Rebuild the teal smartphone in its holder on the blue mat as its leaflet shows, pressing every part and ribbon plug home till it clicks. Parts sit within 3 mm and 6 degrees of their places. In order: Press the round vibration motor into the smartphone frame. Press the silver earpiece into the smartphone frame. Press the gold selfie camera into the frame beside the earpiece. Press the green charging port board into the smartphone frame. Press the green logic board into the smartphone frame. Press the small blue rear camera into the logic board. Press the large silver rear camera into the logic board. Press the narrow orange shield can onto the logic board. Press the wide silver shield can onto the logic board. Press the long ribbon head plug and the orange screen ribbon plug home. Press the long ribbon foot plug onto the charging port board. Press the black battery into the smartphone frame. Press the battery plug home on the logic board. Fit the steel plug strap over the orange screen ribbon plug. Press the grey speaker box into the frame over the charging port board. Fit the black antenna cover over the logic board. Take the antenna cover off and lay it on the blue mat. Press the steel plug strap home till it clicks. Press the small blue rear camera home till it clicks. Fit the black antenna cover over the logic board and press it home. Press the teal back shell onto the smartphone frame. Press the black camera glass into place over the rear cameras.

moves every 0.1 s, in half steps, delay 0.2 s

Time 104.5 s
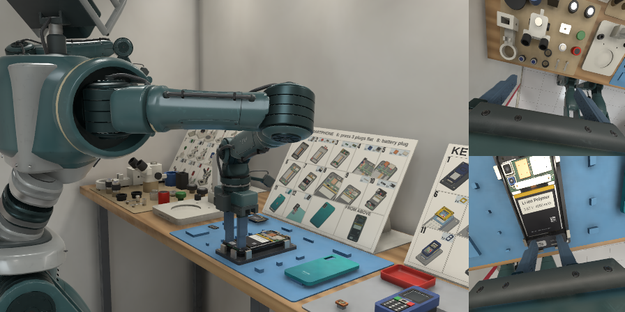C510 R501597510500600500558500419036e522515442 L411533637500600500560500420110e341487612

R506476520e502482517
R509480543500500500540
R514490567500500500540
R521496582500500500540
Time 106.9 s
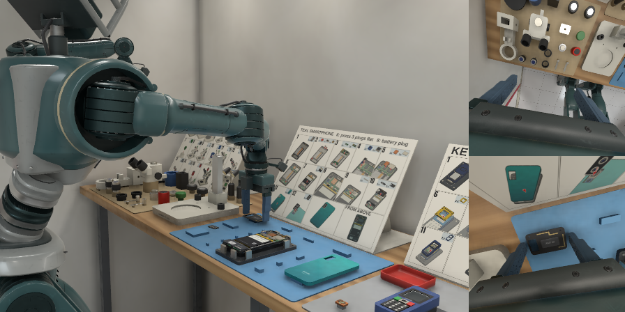C510 R516601580500600500558500419081e506526507 L411533638500600500560500420110e341488612

R500500500500500500488
hold
hold
hold
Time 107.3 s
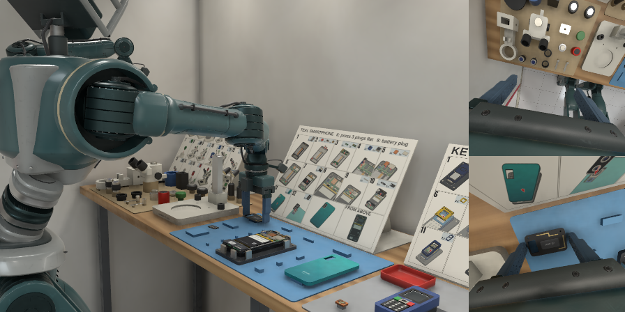C510 R516602580500600500558500419081e506527507 L411533638500600500560500420110e341488612

hold
R500500500500500500496
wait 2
R500492500
R501484496
R504476474
R507472448
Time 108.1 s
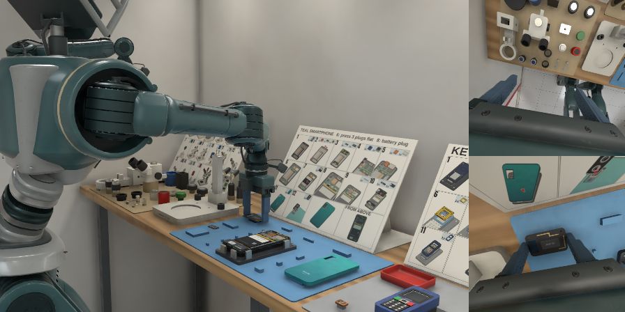C510 R516601580500600500559500419073e506526506 L411533638500600500560500420110e341488612

R514470419
R516472397e555462397
R519476383e547464385 Le498500500
R521480376e539470377
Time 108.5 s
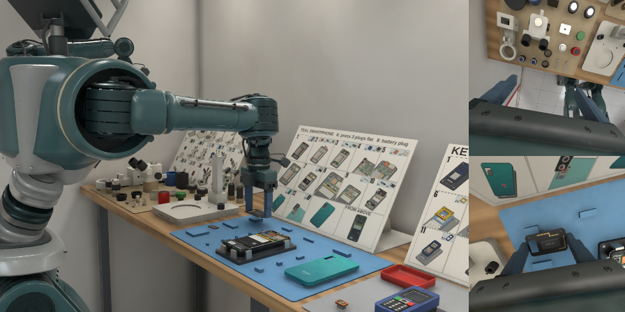C510 R518595566500600500558500419073e518519489 L411533638500600500560500420110e341488612

R521486378
R516494387
R513506411500500500500
R510516435
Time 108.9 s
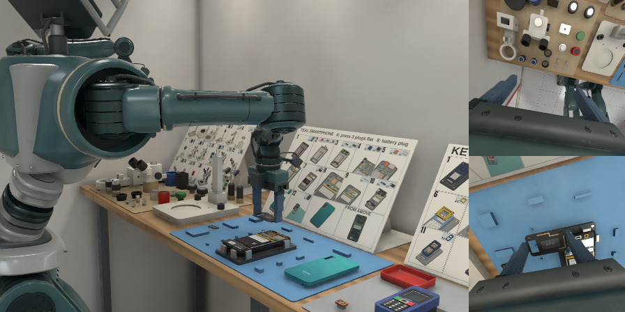C510 R522591542500600500558500419073e523514469 L411533638500600500560500420110e341487612

R506522464
R503524488
R502520498
R502512502
